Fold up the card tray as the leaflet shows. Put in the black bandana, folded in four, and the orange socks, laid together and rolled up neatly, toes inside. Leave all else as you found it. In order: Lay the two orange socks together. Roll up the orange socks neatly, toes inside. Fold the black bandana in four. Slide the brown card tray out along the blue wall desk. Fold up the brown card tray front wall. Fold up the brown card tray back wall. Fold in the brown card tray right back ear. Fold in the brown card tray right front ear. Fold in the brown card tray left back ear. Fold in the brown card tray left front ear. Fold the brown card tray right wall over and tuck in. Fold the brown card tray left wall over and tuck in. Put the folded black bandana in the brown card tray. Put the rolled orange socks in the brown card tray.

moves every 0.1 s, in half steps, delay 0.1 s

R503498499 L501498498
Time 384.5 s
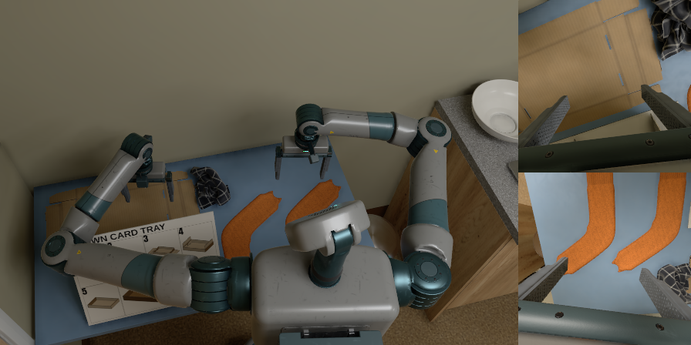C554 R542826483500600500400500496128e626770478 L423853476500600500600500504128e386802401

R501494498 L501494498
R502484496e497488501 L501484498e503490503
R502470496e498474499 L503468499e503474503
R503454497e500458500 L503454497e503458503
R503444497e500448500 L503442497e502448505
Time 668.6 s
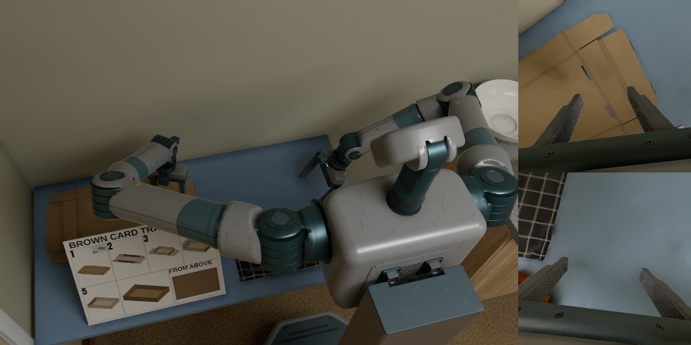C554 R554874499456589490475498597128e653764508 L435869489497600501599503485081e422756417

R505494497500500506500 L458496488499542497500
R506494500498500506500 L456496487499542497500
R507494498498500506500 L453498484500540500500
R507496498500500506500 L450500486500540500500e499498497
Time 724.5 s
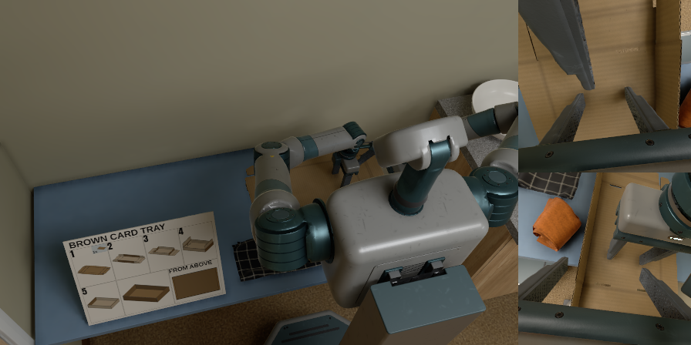C554 R600865505445583495475489596128e699754490 L584881516500600500525500403071e518789469

L502498501
L506498502
L508498503
L509498503
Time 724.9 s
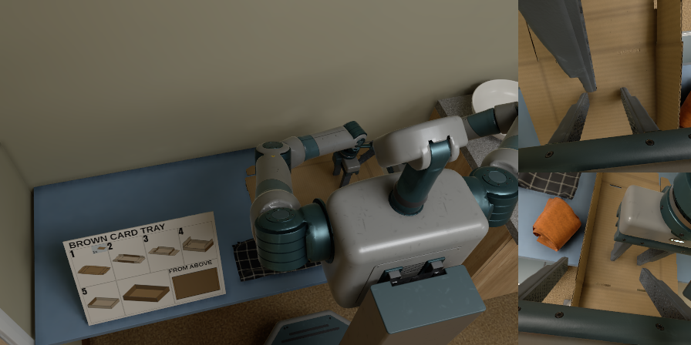C554 R600865505445583495475489596128e699754490 L585881517500600500526500403056e518789469

L509498503
L508502503
L504506501
L501508498
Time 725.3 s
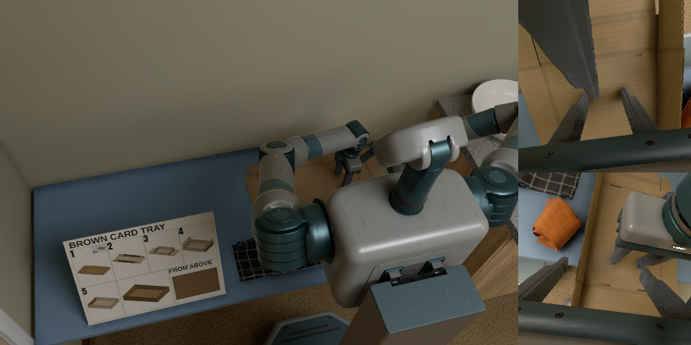C554 R600865505445583495475489596128e699754490 L587882518500600500525500403056e521789469

L499506497
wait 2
L499502497
L499506497
L499512497
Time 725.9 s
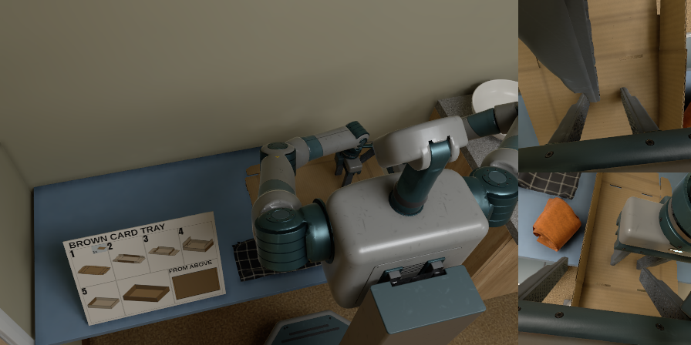C554 R600865505445583495475489596128e699754490 L587883518500600500525500403056e522789468

L499518497
L499522497
hold
L497524497
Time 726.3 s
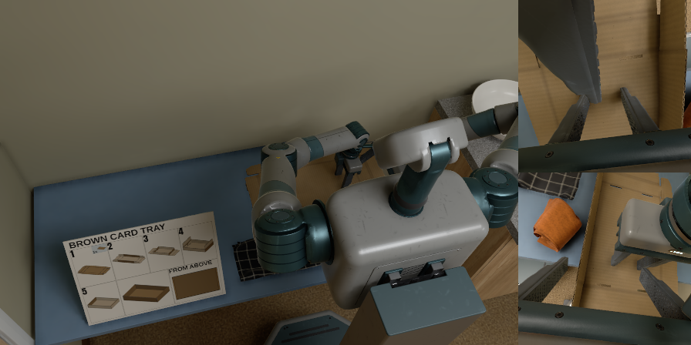C554 R600865505445583495475489596128e699754490 L587883518500600500525500403056e523789468

hold
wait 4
R498502499
R498506499
R496512499
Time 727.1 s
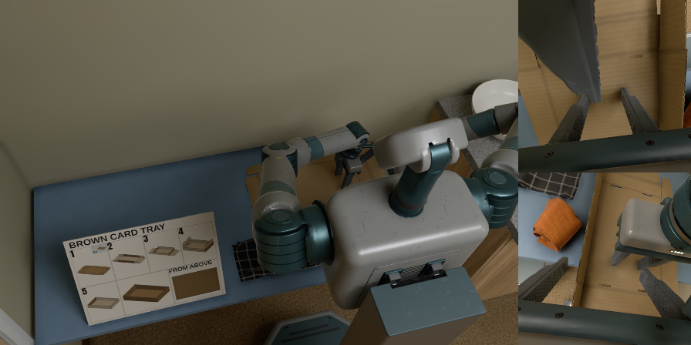C554 R600865505445583495475489596128e699754490 L587883518500600500525500403056e523789468

R496516501502500501500
R494518504
R493518508504500501500
R493512515
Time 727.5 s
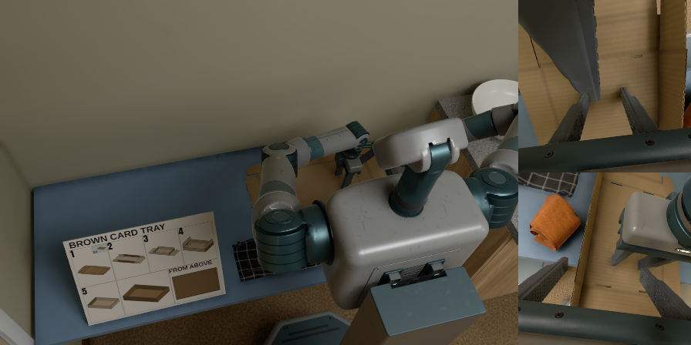C554 R599868505444583496475488596128e698756491 L587883518500600500525500403056e523789468

R494506519
R492500523
R492500523
R492498523
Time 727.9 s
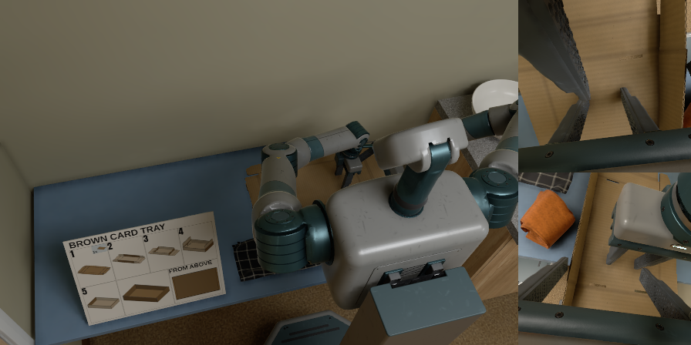C554 R598869509444583496475487596128e696757492 L587883518500600500525500403056e523789468

R492498523
R494500525
R494502525
R493504527
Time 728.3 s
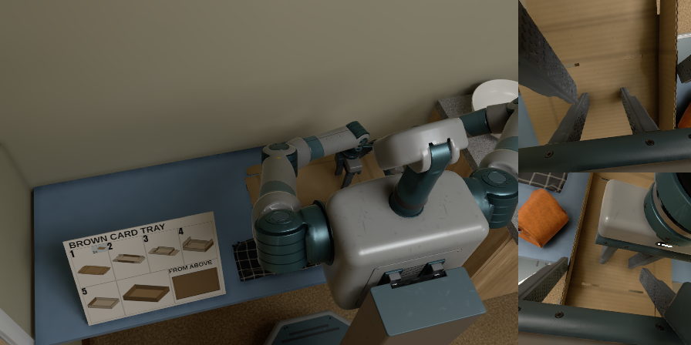C554 R597869512444583496475488596128e695758493 L587883518500600500525500403056e523789468

R493506527
R494508525 L497524497
R494508525
R492512523
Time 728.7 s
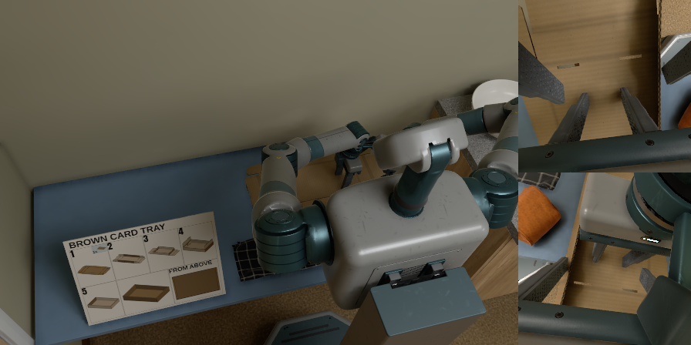C554 R596870516444583495475488596128e693759493 L587883518500600500526500403056e523789468

R493516521
R494518519
R494522517
R495524515e484514505
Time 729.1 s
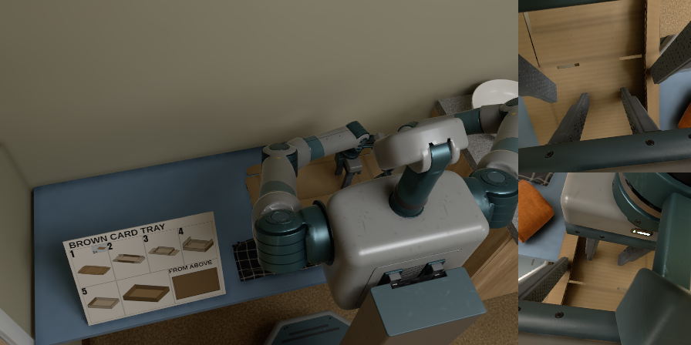C554 R595873519444583495474489596128e691762494 L587883518500600500526500403056e523789468

R495528515e484516505
R495532515e484518503 L497526497
R495534515e487522500
R498536514
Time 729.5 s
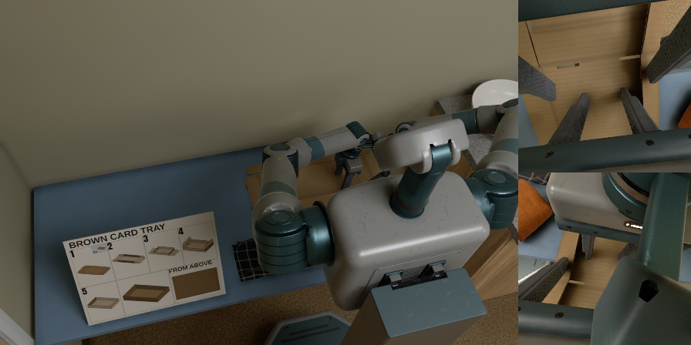C554 R595874520445583492474492596128e689763494 L587883518500600500526500403056e524789468

R498536514
hold
hold
R497532509
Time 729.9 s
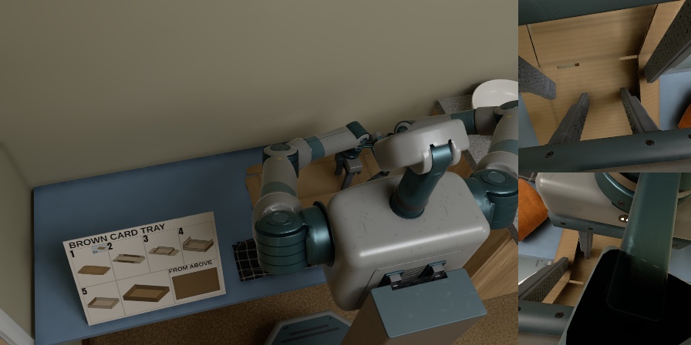C554 R595875520445583490474494596128e688766494 L587883518500600500525500403056e524789468

hold
hold
R497528508
hold
